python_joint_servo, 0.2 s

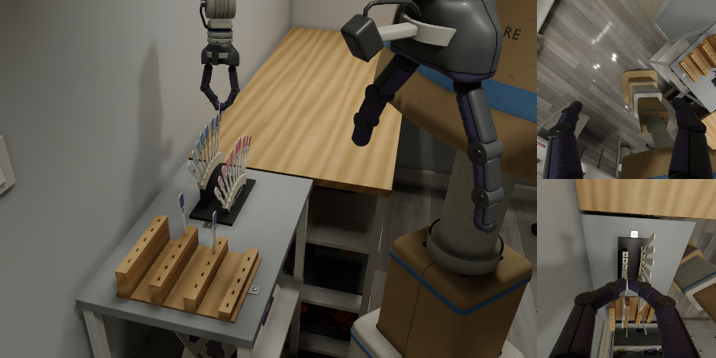R joints 90 100 -119 80 -58 15 -63, 179 -633 221, 11 16 -98, -72 70 3, 0, tips 0 -6 145, 0 7 146. L joints 134 18 -108 96 -83 41 -107, 369 177 536, 0 0 -100, 0 -100 0, 126, tips 0 75 146, 0 -74 147. Torso joints 723. Base. Camera 672 441 770, -43 -72 -54, -87 50 2
right.servo_j([1.568, 1.742, -2.076, 1.402, -1.012, 0.264, -1.105])
right.gripper.move(0.000)
right.move_thumb(0.000, -0.006, 0.145)
right.move_index(0.000, 0.007, 0.146)
left.servo_j([2.347, 0.317, -1.889, 1.678, -1.454, 0.721, -1.859])
left.gripper.move(0.126)
left.move_thumb(0.000, 0.075, 0.146)
left.move_index(0.000, -0.074, 0.147)
torso.move(0.723)
base.move(0.000, 0.000, 0.000)

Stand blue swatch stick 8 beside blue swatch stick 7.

right.servo_j([1.563, 1.734, -2.094, 1.402, -0.987, 0.266, -1.094])
right.move_thumb(0.000, 0.008, 0.138)
right.move_index(0.000, -0.015, 0.134)
